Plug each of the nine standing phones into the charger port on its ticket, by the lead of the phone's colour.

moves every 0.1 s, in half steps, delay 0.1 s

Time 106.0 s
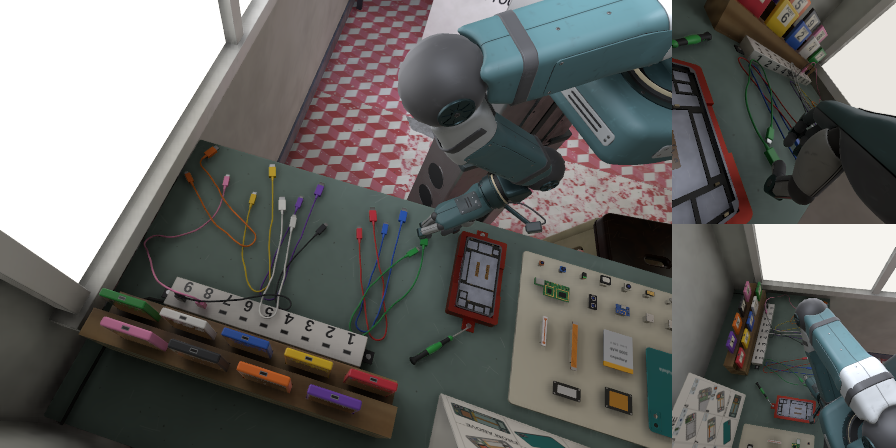C563 R565694343483598497404483479013t517527606i518567607m506543575e536588341

R502500510480528493500
R503500508480530493500
R505500510478530495500
R505500510478528495500
R505500507484522494500
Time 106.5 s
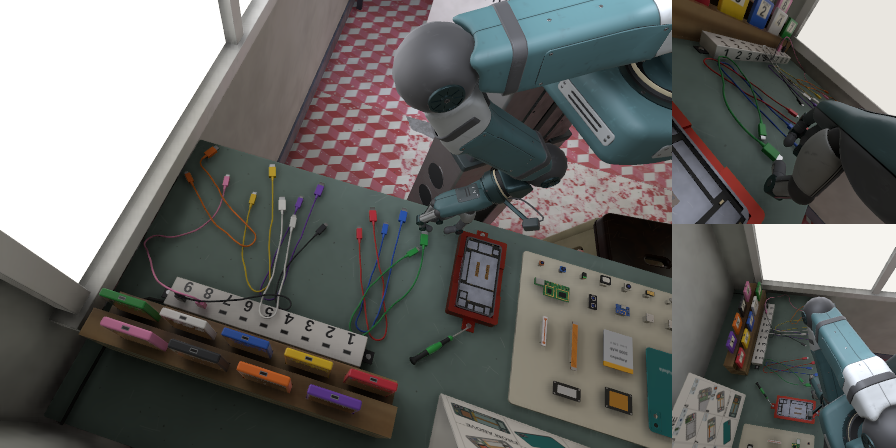C563 R566694345486597482401487508013t517527606i518567607m506543575e536589347

R503500505488516495500
R502500504494510498500
hold
hold
hold
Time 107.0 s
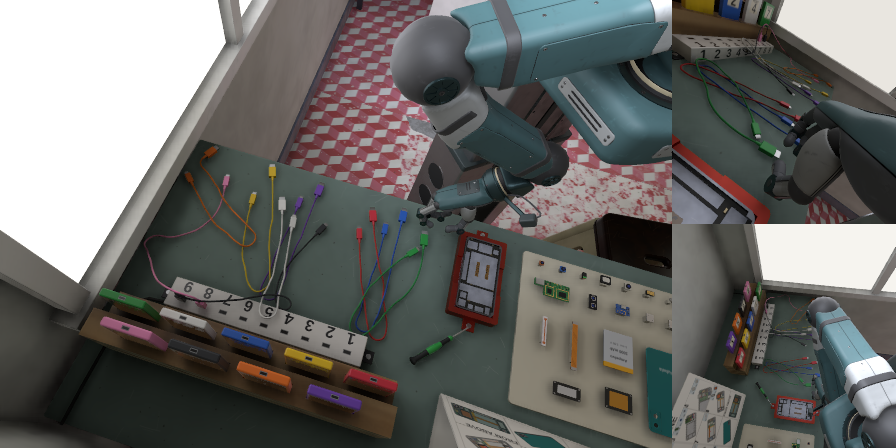C563 R567694346487596476402491519013t517527606i518567607m506543575e535589349

R491504492496500502500
R482510484493500502500
R476518476490500502500
R473522474490500502500
R479522482493500502500
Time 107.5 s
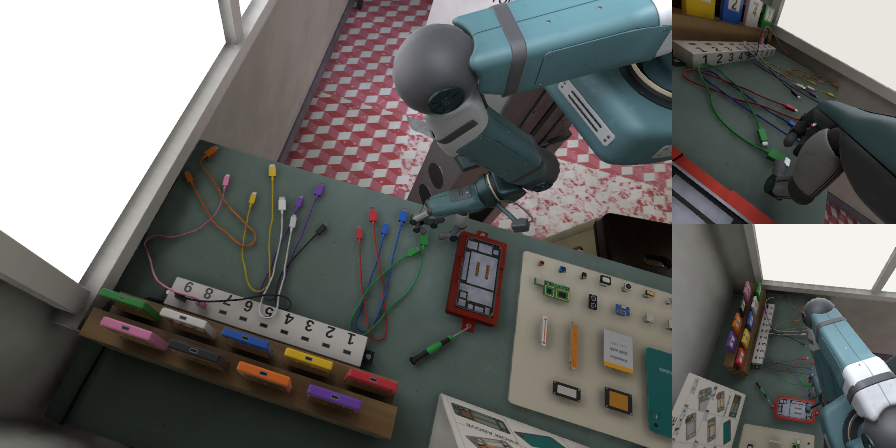C563 R562698341485594470402491520013t517527606i518567607m506543575e536590344

R489520491496500502500
R497518497
R500516500
R502512501
R500508500
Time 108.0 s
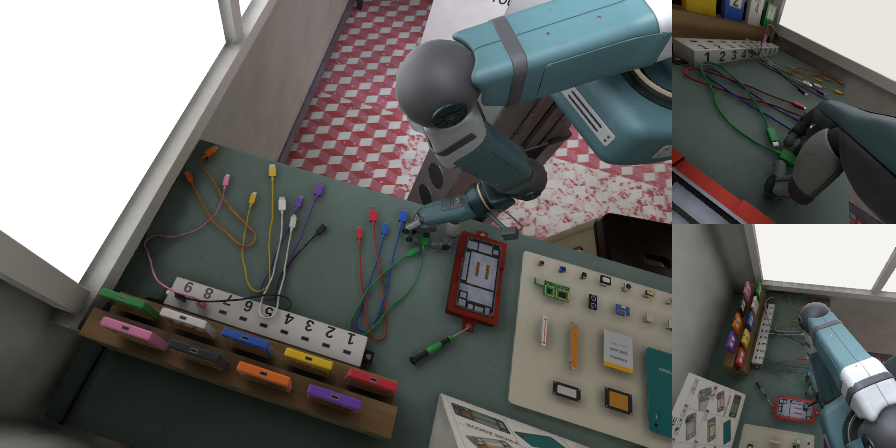C563 R561702340484594468403491520012t518528606i518567607m506543575e537593343

hold
hold
Rt500504501i500495500
hold
hold
Ri501495500
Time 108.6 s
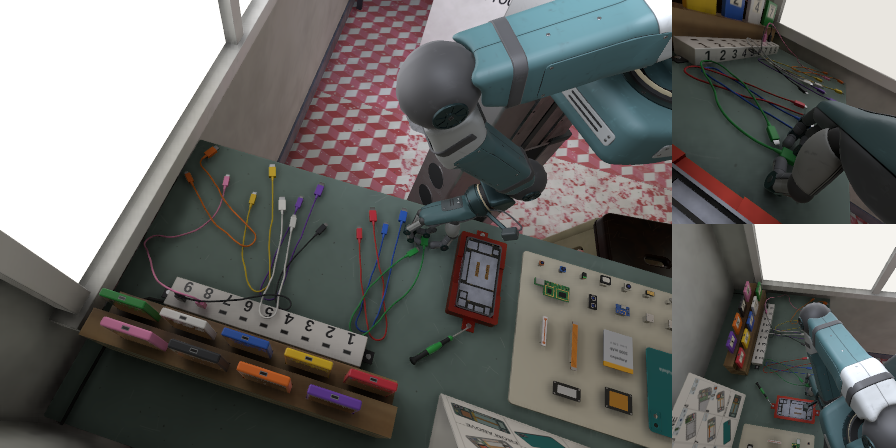C563 R561702340485594468402491520006t518532605i518562608m506543575e537593343

Rt499501501
Rt499498501i500498500
Rt499499501i500499499m500500499
Rm500500497
Rt499501501i500498499
Rm500500497
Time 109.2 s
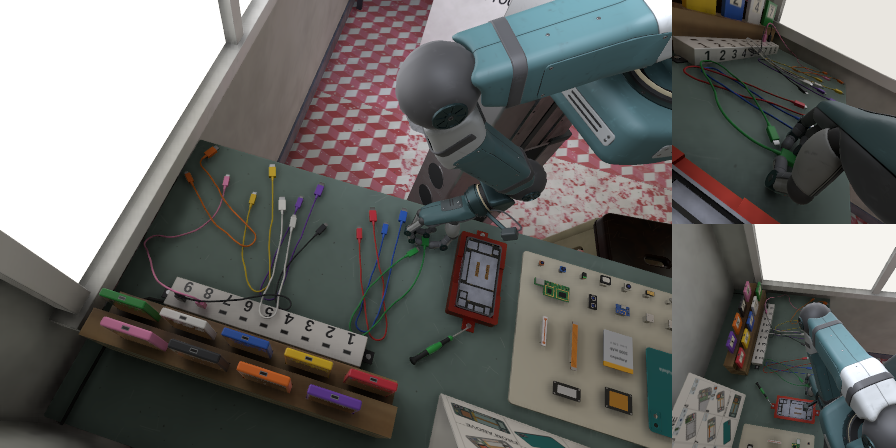C563 R561702340485594468402491520005t518532605i518560607m506543573e537593343

Rm500500497
Rm500500497
hold
R500504506500502500500
R504504514500506500500
R506502521500510500500
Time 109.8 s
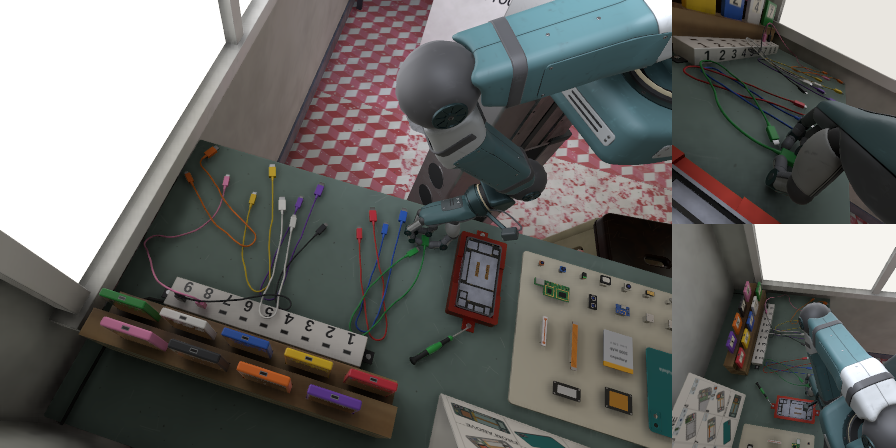C563 R561702340484594469403491521004t519533605i518560608m506543569e537593344

R507502522500510500500
R506504518506502500500
R503506508517488499500
R500506503524476497500
R500504500527472497500
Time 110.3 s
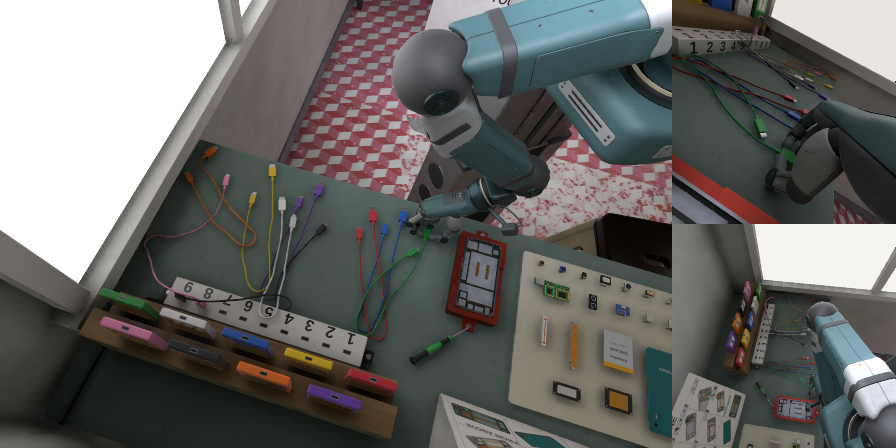C563 R562702345486596475402490519004t520533605i518560608m506543569e536592348

R500504500525472498500
R500504500524470500500
R498504499526470501500
R500504497524470502500
R501504498523470504500
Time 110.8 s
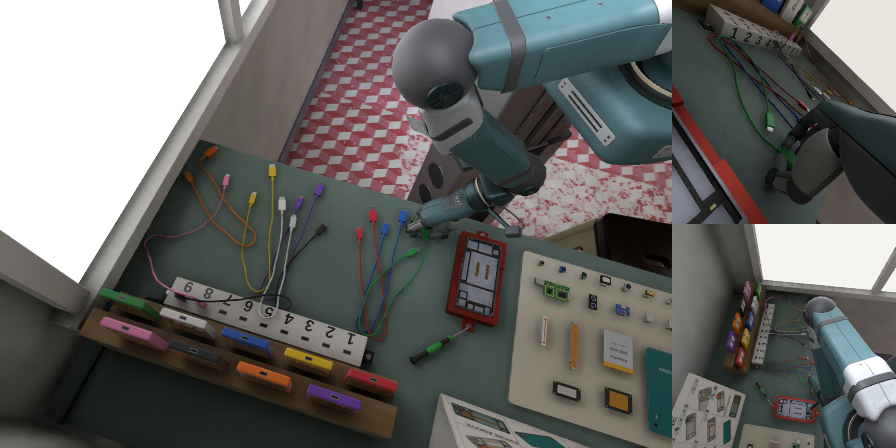C563 R562702345491599495401490491004t519533605i518560608m506543569e535588346

R500504500524470505500
R498504499523468507500
R500504497523468507500
R498504499523470510500
R500504500522470511500
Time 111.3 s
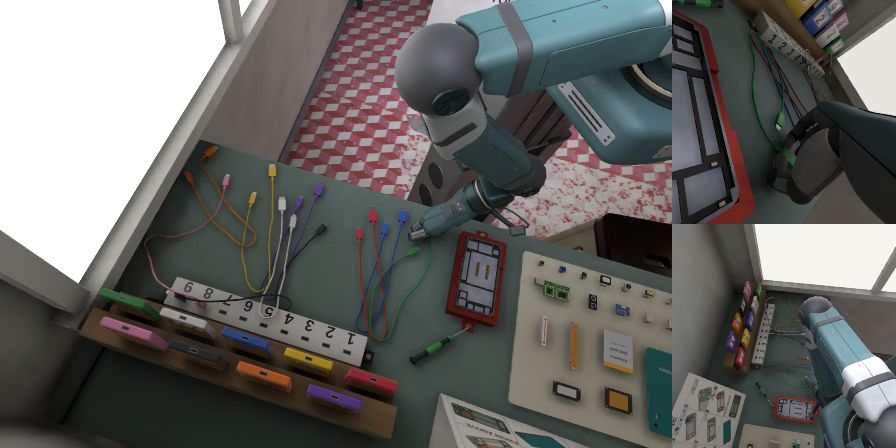C563 R562702346483598514409490459004t519533605i518560608m506543569e536588342

R500504500524470512500
R500506500524470512500
R501506498522472514500
R500506497523472517500
R498506499521472518500
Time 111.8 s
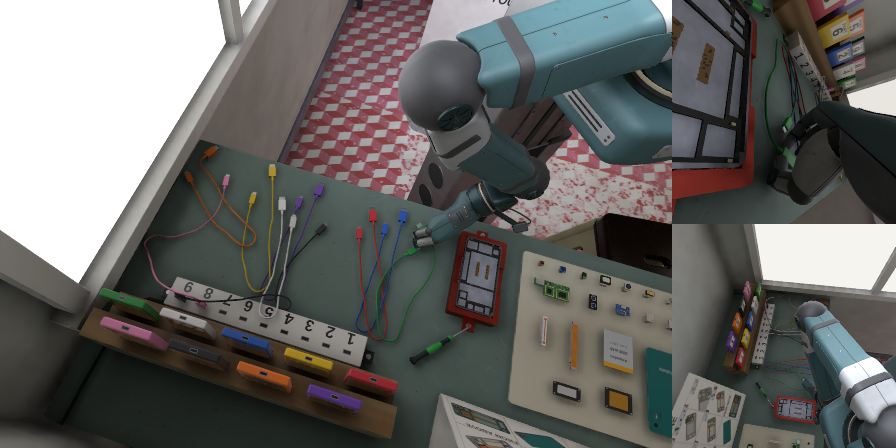C563 R561702346467590527424491436003t518534605i518561608m506543569e538592339

R500506500523474520500
R500506500517480517500
hold
R500506500503496503500
hold
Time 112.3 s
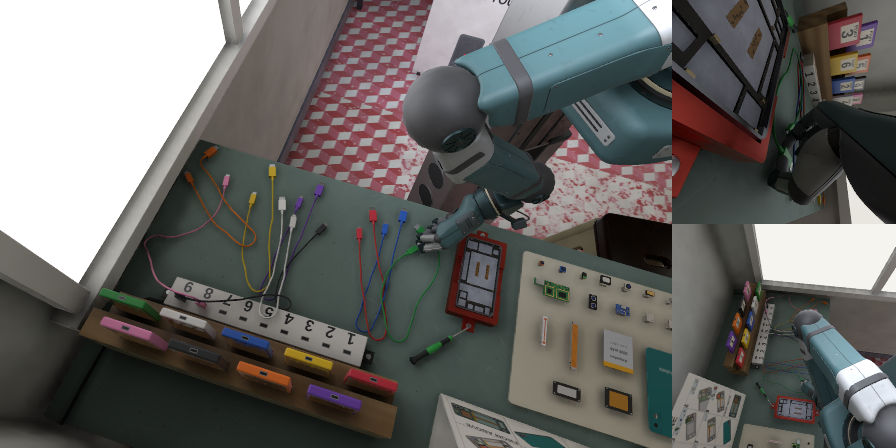C563 R561702346453583532435492425003t517534605i518561607m506543569e540597337

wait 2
Rt501502500i501495498
Rt501505499i501492497m500501498
Rt502506498i502491496m500500497
Rm500500497
Rm500500497
Ri501491496
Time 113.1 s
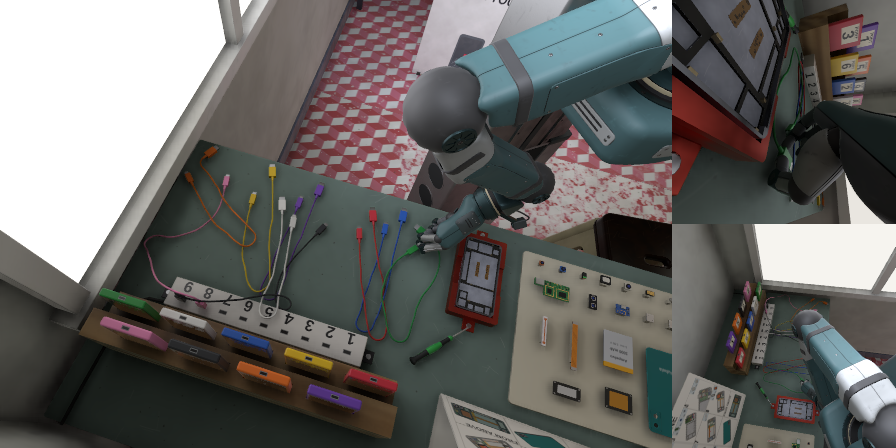C563 R561701346453582532435492425003t517534605i519560607m506544565e540597337

hold
Rm500501498
hold
R497500500
R496478499497502500500
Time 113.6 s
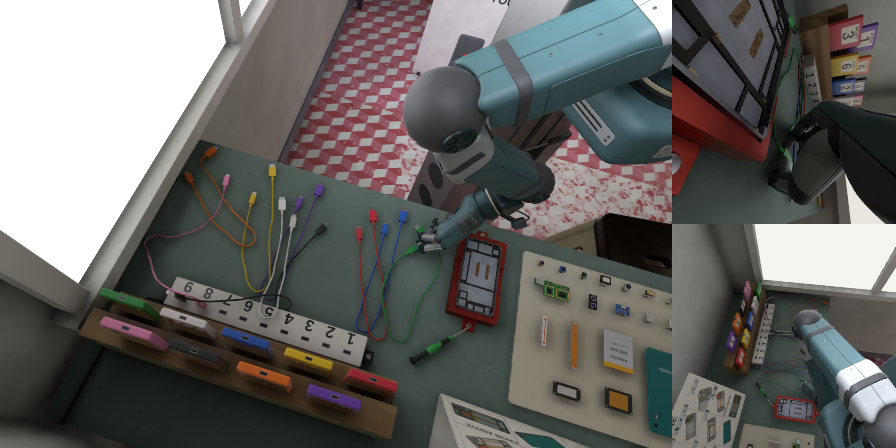C563 R561701346453583532435492425004t517534605i518560608m506545563e540597337

R491454495494504500500
R481450489484510500500t501504498i501494497
R470462480473518501500t500502499i501496499
R464474477470520501500m500500501
R464482477469520499500
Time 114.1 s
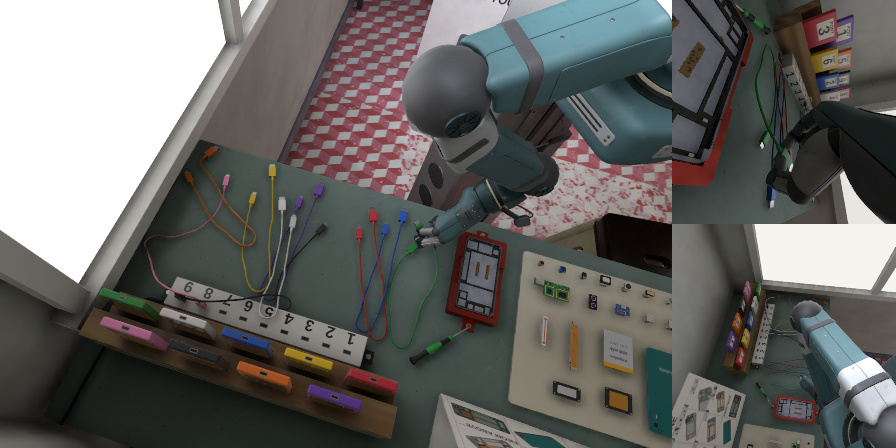C563 R556692343456587524428482433004t519533606i518560608m506545562e537586336

R464486477469518499500
R464488477469518499500
R464490477469518499500
R464490477467518498500
R464490477467518498500
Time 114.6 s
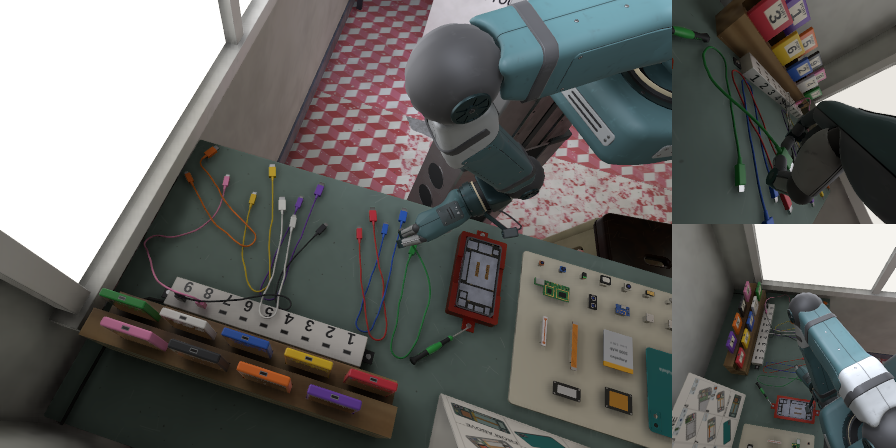C563 R546688335460592503417465457004t519533606i519560608m506545563e537579334

R466490478469516499500
R466492478467516498500
R466494478467516498500
R466494478467516498500
R466494478467516498500
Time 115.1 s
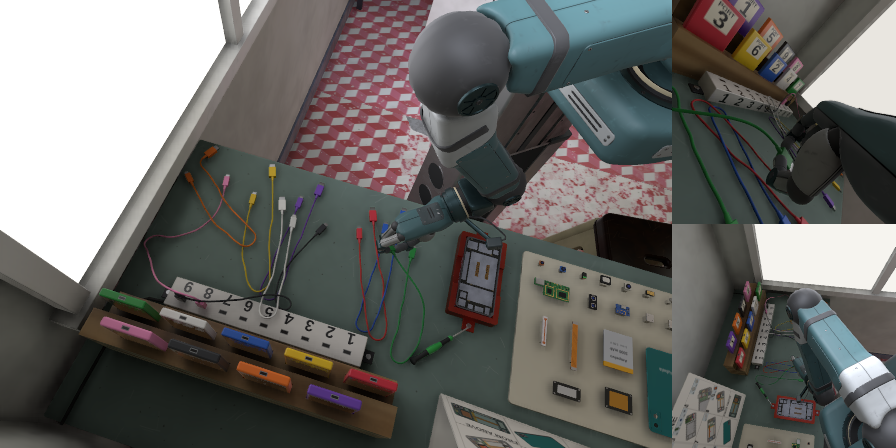C563 R537686329461590483412458480004t519533606i519560608m506545563e537576333

R464494477469514497500
R466494478469514497500
R466494478466514497500
R466494478466514497500
R466494478466512497500
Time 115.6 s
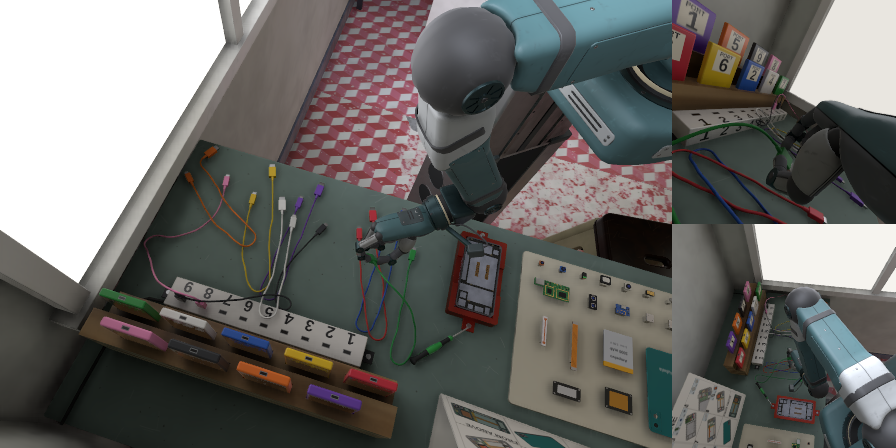C563 R527684321459582459409459508004t519533606i519560608m506545563e537574332

R466494478466512497500
R466496478466512497500
R466496478466512497500
R466496478466510497500
R466496478467510495500
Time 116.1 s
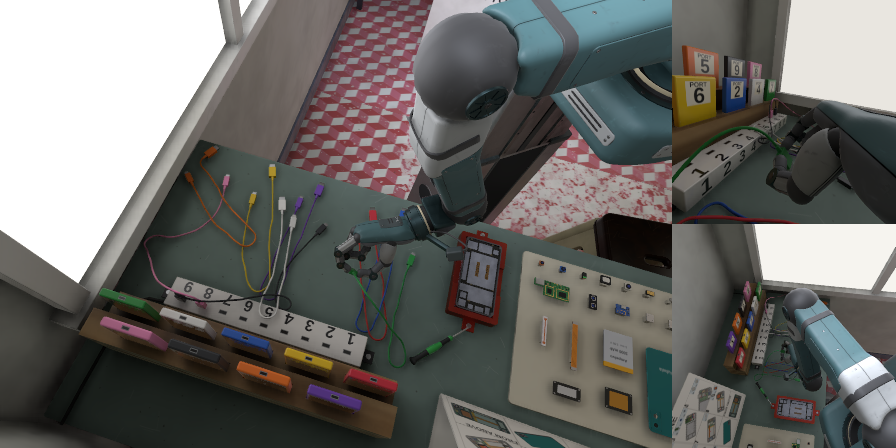C563 R518683315457569442410467528004t519533606i519560608m506545563e537575331

R466496478466510494500
R467496477466510494500
R473498482471506496500
R481498489480504499500
R491498495490502499500
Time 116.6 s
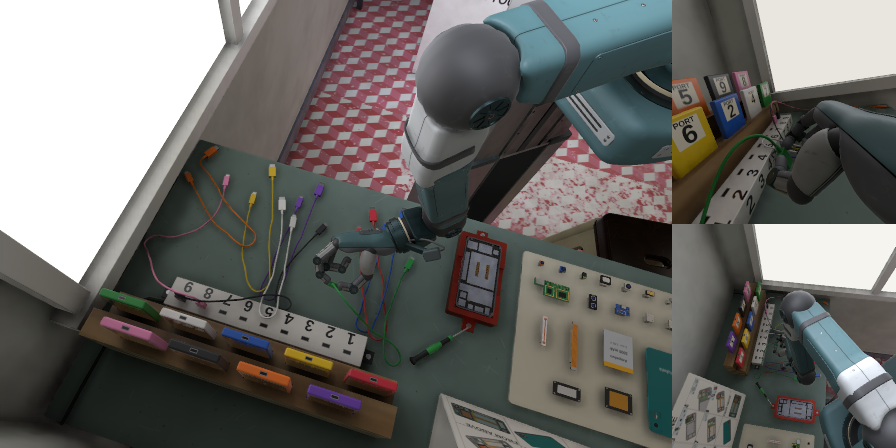C563 R510681309454551427411481543004t519533606i519560608m506545563e538577329

hold
hold
hold
B492500500
B477500500
B461500500
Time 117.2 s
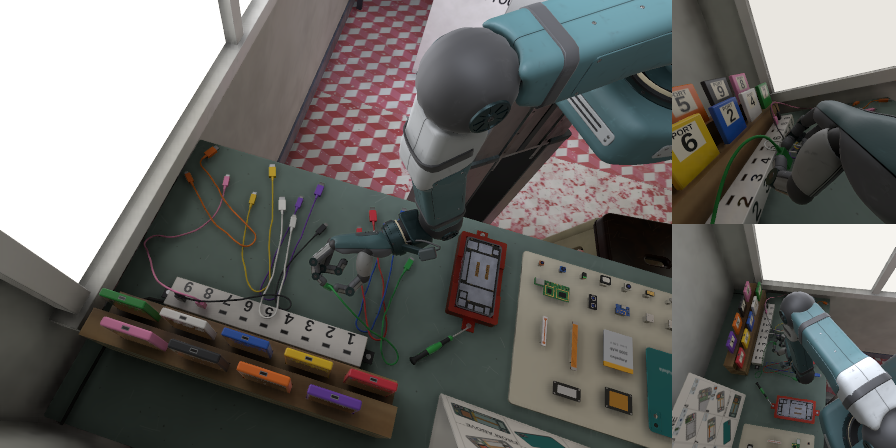C563 R509681310454550427412482544004t519533606i519560608m506545563e537577333

B450500500
B445500500
R500500497 B444500499
B449500499
B459500500
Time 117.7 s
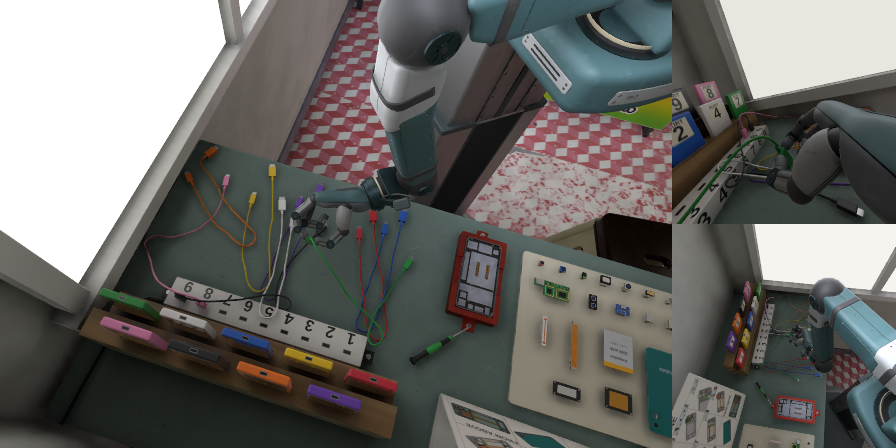C563 R499681336454549426412483544004t519533606i519560608m506545563e527577359

B473500500
B488500500
hold
hold
hold
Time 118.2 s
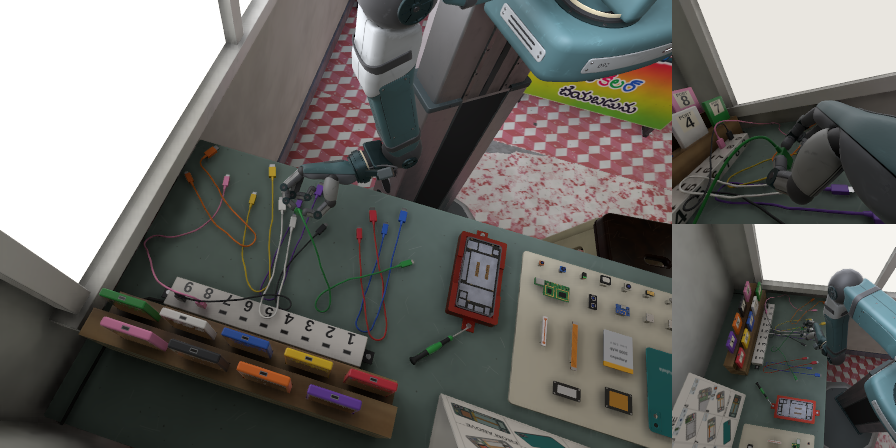C563 R495681345454549426412482544004t519533606i519560608m506545563e524577366

hold
R486500483497498500500t500504498i500495498
R472502462493496502500t501507496i501493496m500500501
R459504446490494502500t501508495i501491495
R452506440487494502500t501509495i502490495m500500499
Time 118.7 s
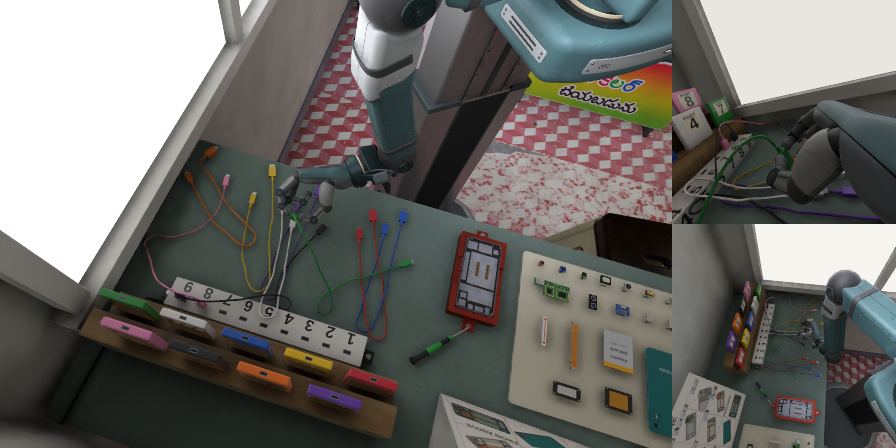C563 R490681338455546423411483542004t519533606i518560608m506545564e525578363

R447504436487494502500m500500499
R450504436489494501500t501511494i502488494
R450504436489494501500t501513493i503486492
R450504439487496502500t501515492i503485491
R459504449489496501500t502517490i504483489
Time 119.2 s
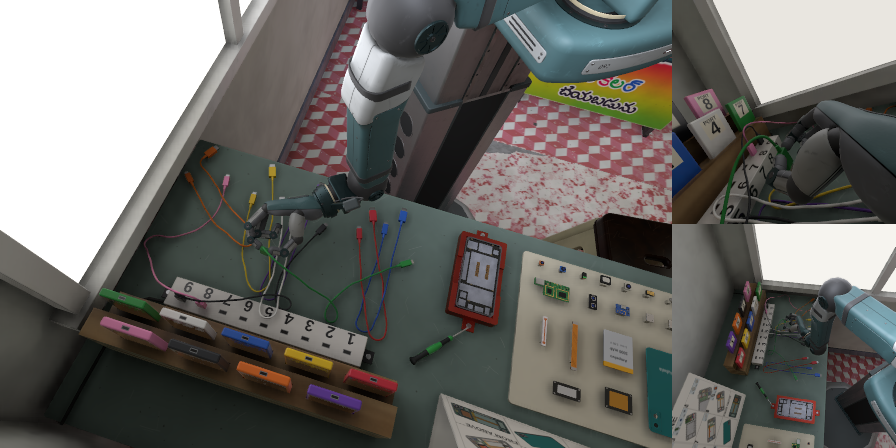C563 R477682322458536417409486539004t519533606i518559608m506545563e529582357

R470502464493498499500t502519489i504482488
R486502483
R495500496t501518489i504483489
R500500500500500500500t501514492i503487492m500500499
Rt500510495i502491495m500501498
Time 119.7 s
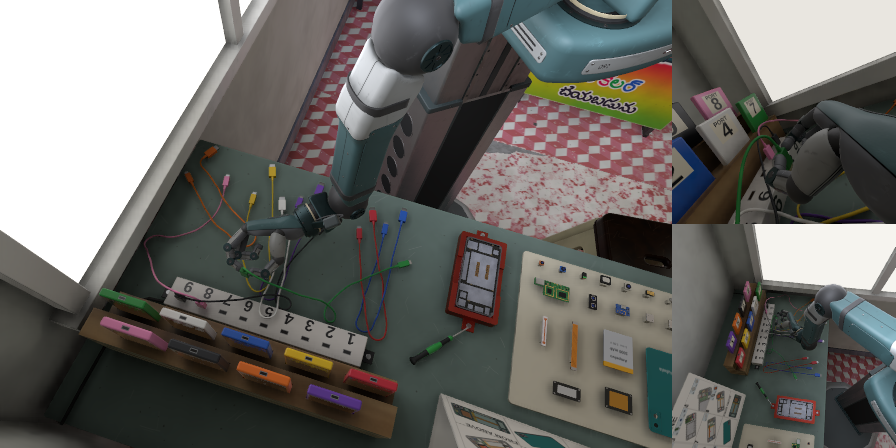C563 R472682316460532414408488538004t519533606i518559608m506545563e529584356

Rt500508495
Rm500500499
Rm500499501
hold
R497502495
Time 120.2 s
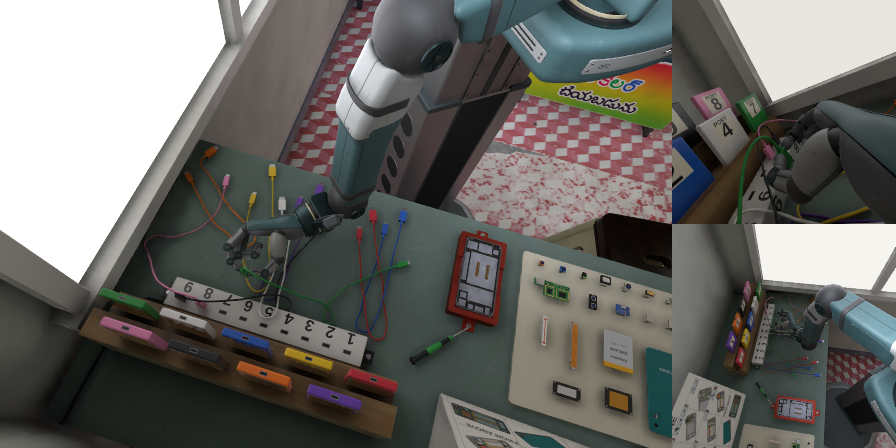C563 R472683316460532414408488538004t519534606i519560608m506545562e529584356

R489506482499498502500
R482510472497498500500
R477512462498496499500
R476514458498496499500
R473510455498496499500t500509495
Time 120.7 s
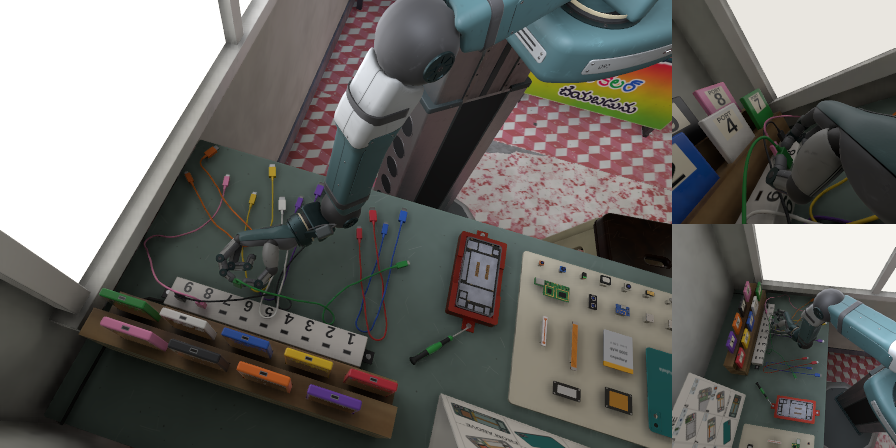C563 R468685308462531413407489536004t519534606i519560608m506545562e532589354

R476506461500496500500t501511494i502488494
R481500470t501513493i502486492
R489500482500498500500i502487492
Rt500508495i501491495
hold
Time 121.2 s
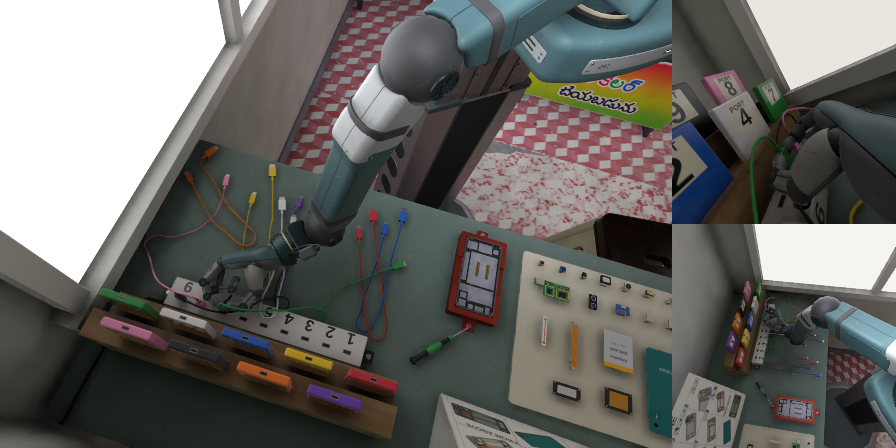C563 R463686300464531412407489534004t519534606i518560608m506545562e533593352

hold
hold
R498502499505500504500
R498506499508498507500
hold
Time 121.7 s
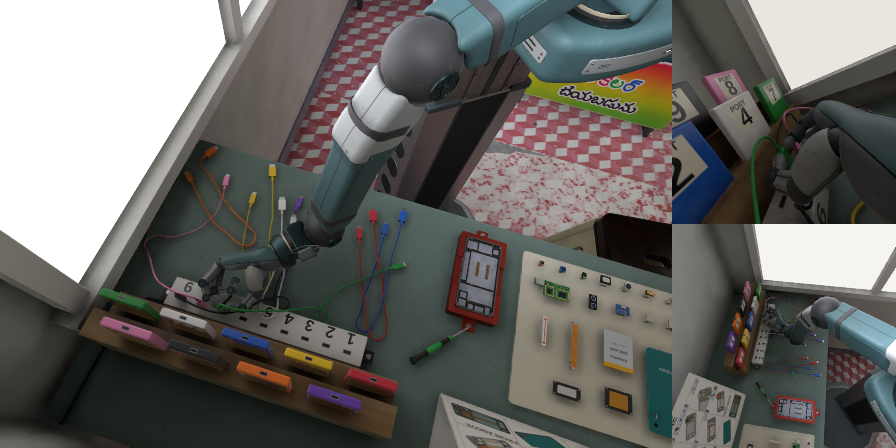C563 R463686300464532412407487533004t519534606i518560608m506545562e534593353

hold
R500500500
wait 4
R501502498
R501504498
R500504500
R502506501
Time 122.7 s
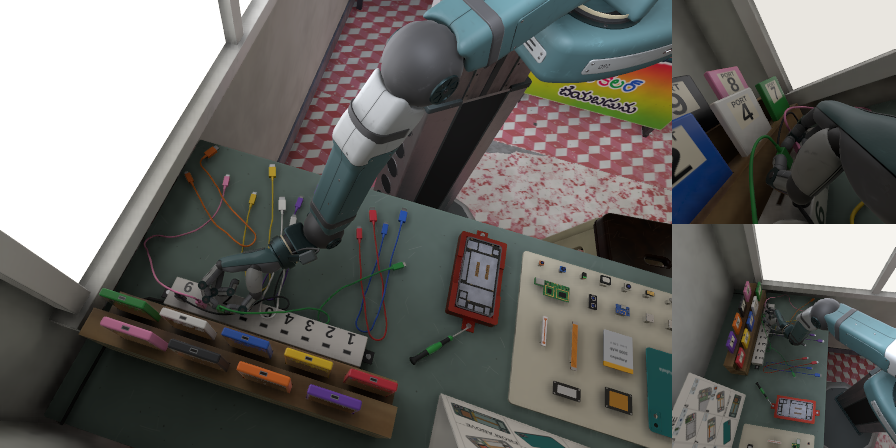C563 R463687300464532412407485533004t519534606i518560608m506545562e534594353

R502508501
R500508500t500509495i502490494
R500508500t500512495i503486493
R500508500t500514493i503485491
R500508500t500516492i502483490
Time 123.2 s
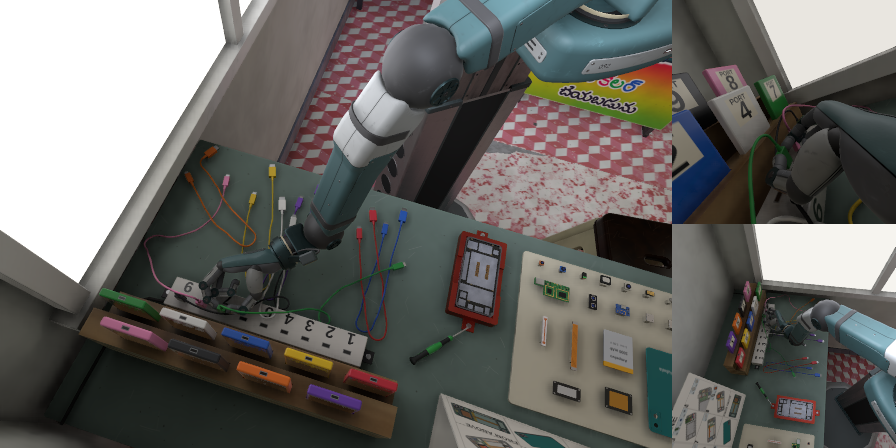C563 R463689300464532412407485533004t519533606i521559608m506545562e534596353

R500508500t501519490i501482489
Rt501520488i502480487
hold
hold
hold
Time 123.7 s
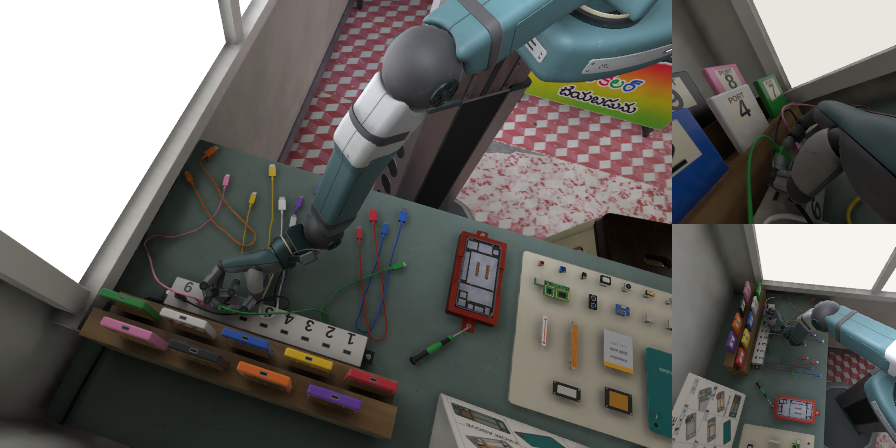C563 R463689300464532412407485533004t519533606i518559609m506545562e534596353

R498508499501500498500
hold
R498510499
R500512497
R501514498
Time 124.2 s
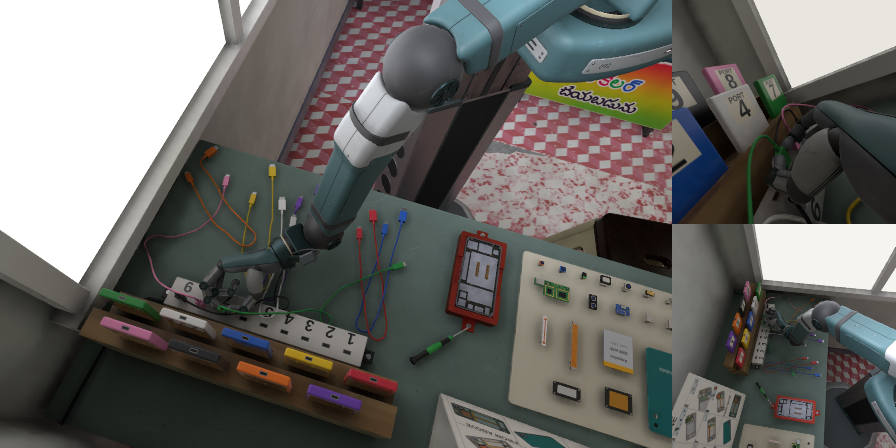C563 R463689300464533413407484533004t520533607i518559608m506545562e534596353

hold
hold
hold
hold
hold
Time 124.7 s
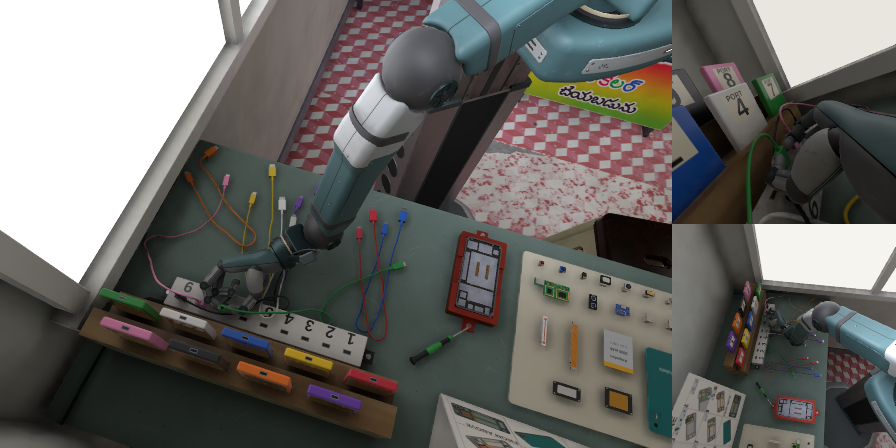C563 R463690301464533413407485533004t520533606i518559609m506545562e534597353

hold
R501502498t500521488
R500500500t499516491i503485490m500500503
Rt498506497i501495496m500499506
Rt498499500i500502499m500498508
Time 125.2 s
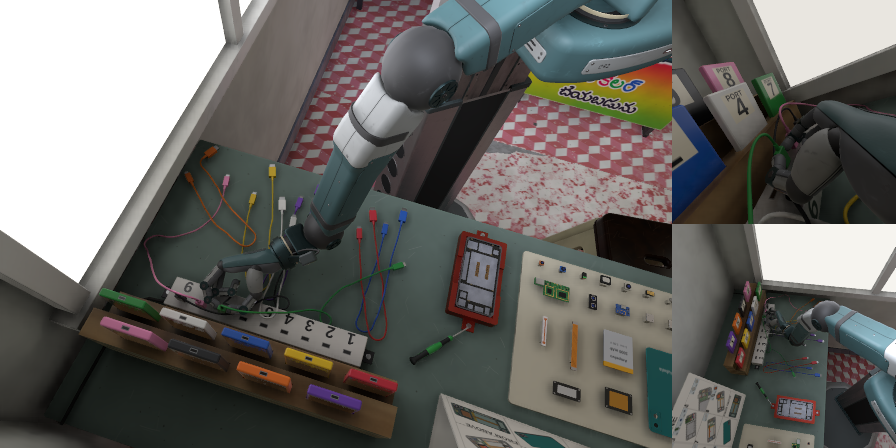C563 R463690301464533413407485533003t520533606i519559609m506545564e534596353

Rt497499500i499503499m500499509
R500500500t497498500i499503499
Rm500500502
Rm500501501
R500498500498500499500t500498500i500502500
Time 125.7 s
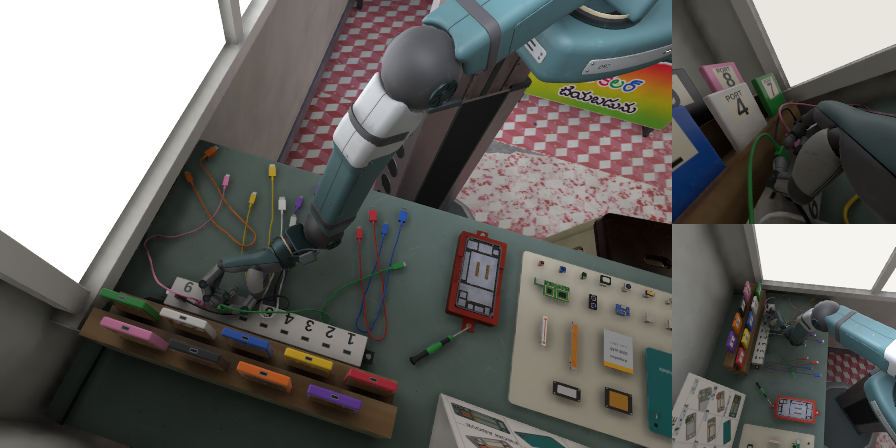C563 R463690301464533413407485533006t517531606i518562607m506543573e534596353

R500492497497500492500i500501500
R500486497495502485500t501499500
R500482497494502482500
R501484496496502483500
R501490498496502489500
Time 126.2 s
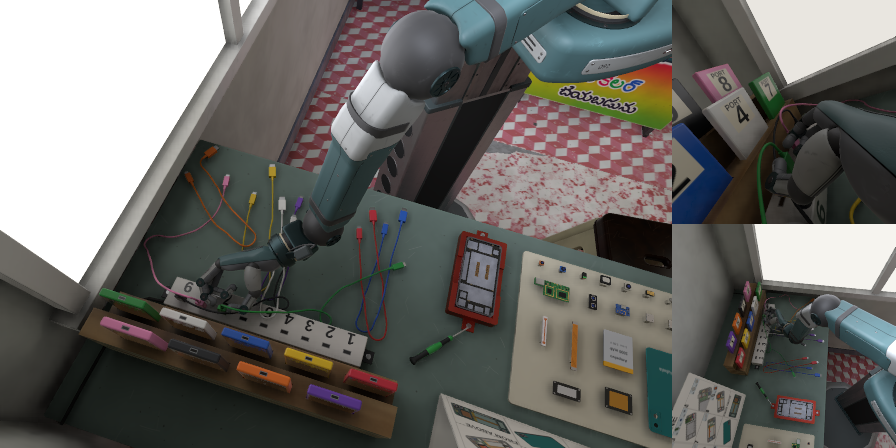C563 R463686300467534412406498535009t518530606i518564607m506544574e533589352

hold
hold
Rt500505500i500496501
hold
Ri501495500
Rt500502500i501495500
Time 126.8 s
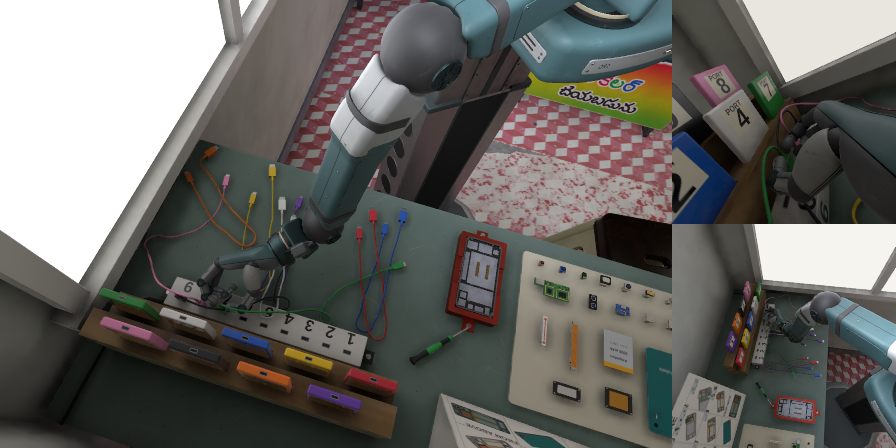C563 R463686300467533412406500535003t518534606i518560608m506544574e532588352

Ri501495500
Rt500501500i500495500
Rt500502500i500495500
Rt500503500i500495499
Rt500503500i500500499
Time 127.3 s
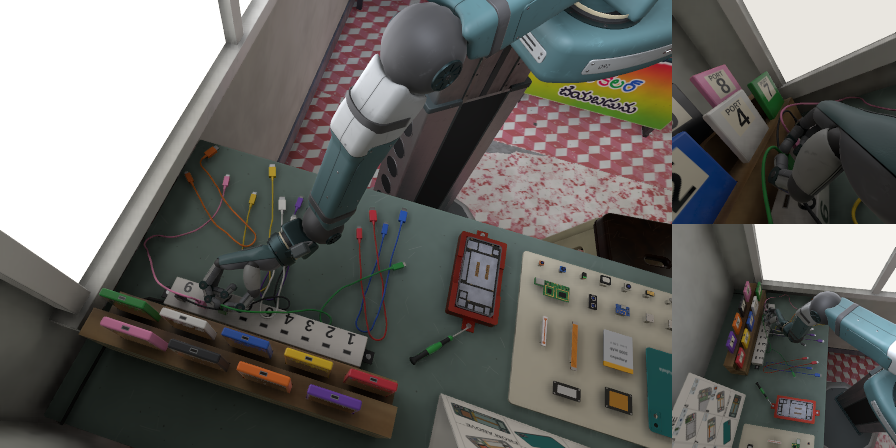C563 R463686300467533412406500535000t518536607i519554609m506544574e532588352

Rt500501500
Rt500505497i501494497m500500499
Rt501511493i502488493m500500497
Rt502515490i504484490
R498500499t502513492i503486491m500500497
R498502499t501509495i501490494m500500497
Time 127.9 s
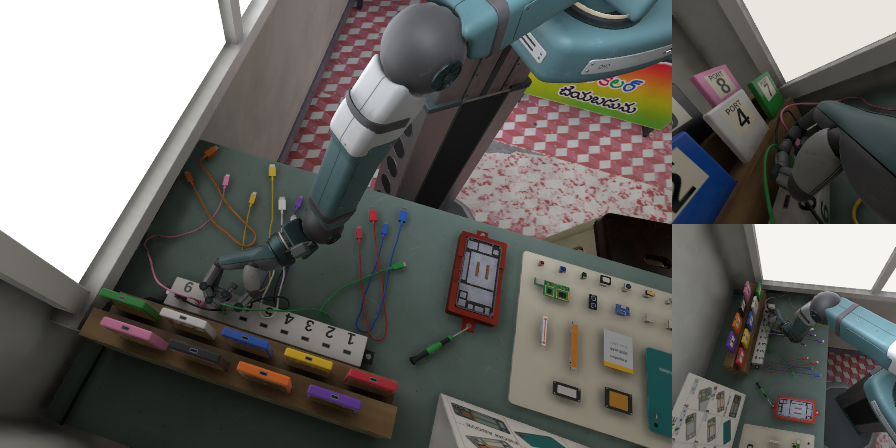C563 R463686300467533412406500535000t518539606i519552607m507544571e532588352

R496504499t500506497i501493496m500500497
R496506499i501492496m500500497
R498510499t501509496i502491495m500500497
R502512501t501511494i502489493m500500497
R502514501t501512493i502488492m500500497
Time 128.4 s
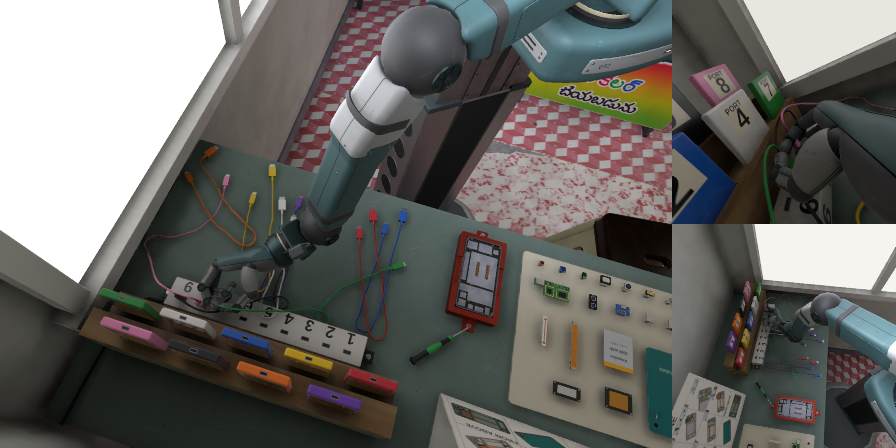C563 R462686300467533412406500535000t518538606i519551608m507544566e533589352

R502518501501500498500t501514492i502487491m500500497
R502518501t502515491i503486490m500501498
R503520503m500501498
Rt501515492
hold
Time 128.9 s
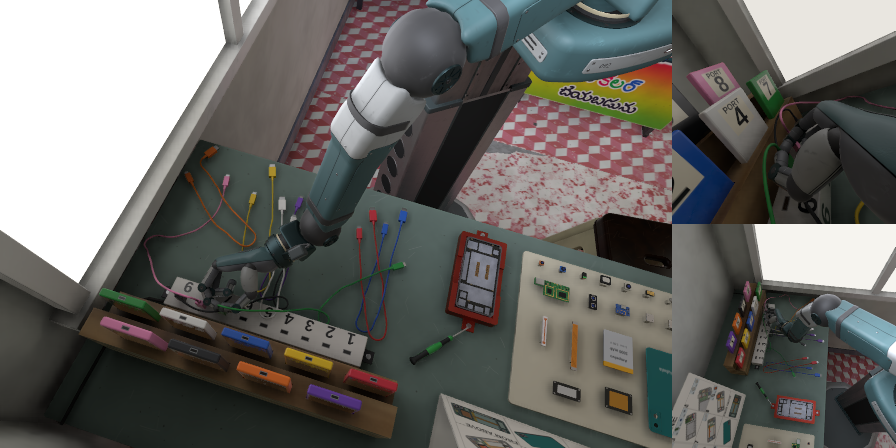C563 R462687300467533412406499535000t520538605i519551607m507545562e533590352

hold
R504520501
R504522501
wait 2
R504524501
R506526502
R506526502
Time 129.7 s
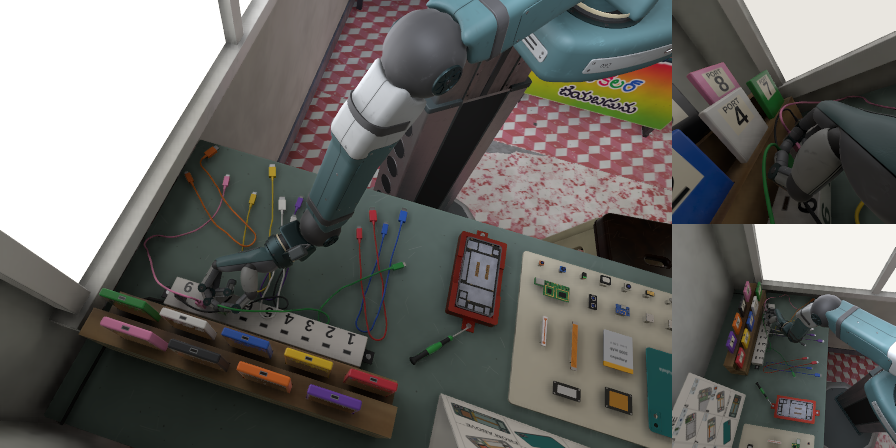C563 R462687300466533412406499535000t520538605i519551607m507545562e533591352

hold
hold
R506530502
R506532502
hold
hold
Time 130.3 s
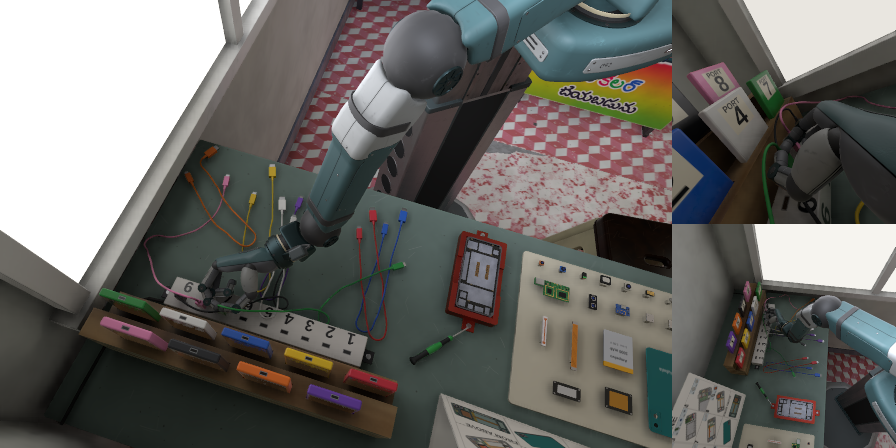C563 R462687300466533412406499535000t520538605i519551607m507545562e533591352

R503516503t499513494i502488492m500500501
R500502500t498504499i500498497m500501503
R500500500t498495502i499509500m500498508
Rt498491503i498513501m500499507
Rt498489503i498514501m500499504
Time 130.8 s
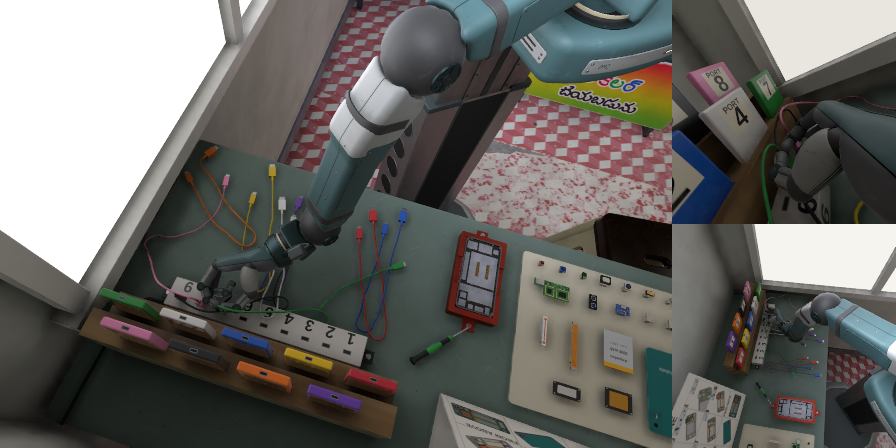C563 R462687300467534412406500535001t519535606i518558607m507544569e532589352

Rt498491502i499508501m500500502
Rt498495499i499505500m500500504
Rt499500499
R500500500t500499499i499505500
R504498511500502500500i499505501
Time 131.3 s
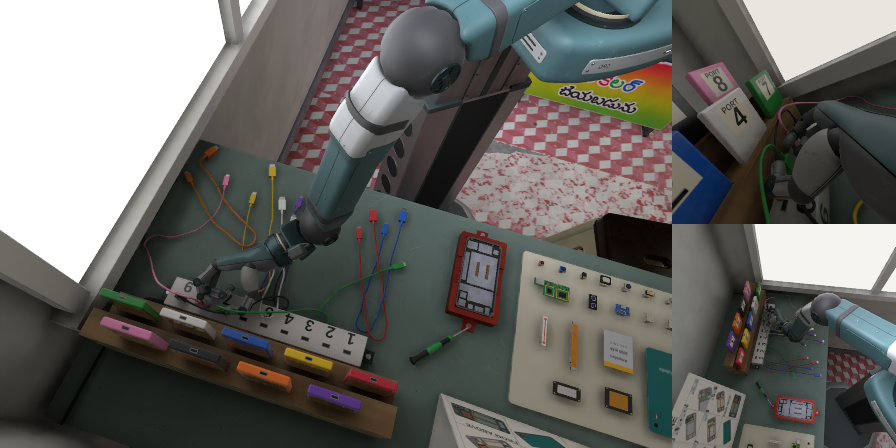C563 R462687300467534412407500536013t517527607i517567607m507544574e532589352

R509496523i499504501
R514494533500504500500i500500501
R513494535500504500500i500498500
R511496528500504500500
R507500519
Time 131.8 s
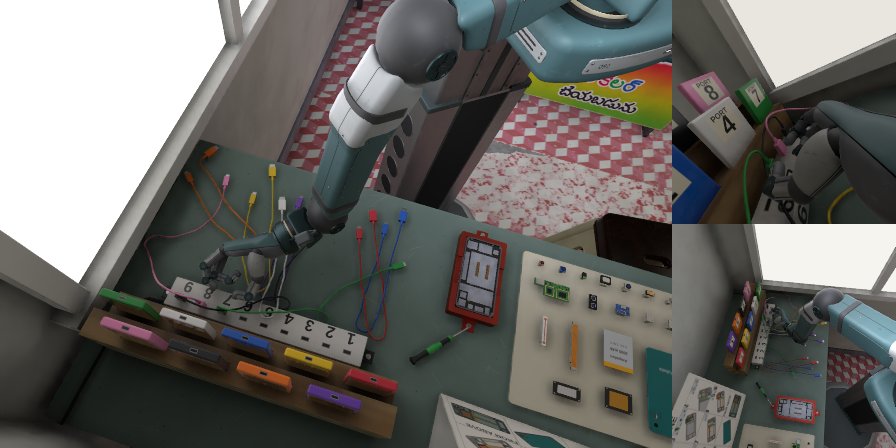C563 R465686308464534413408500539016t517526607i517569608m507544574e531586354

R504500511
hold
hold
hold
R513488519503502500500
R528474538510502501500
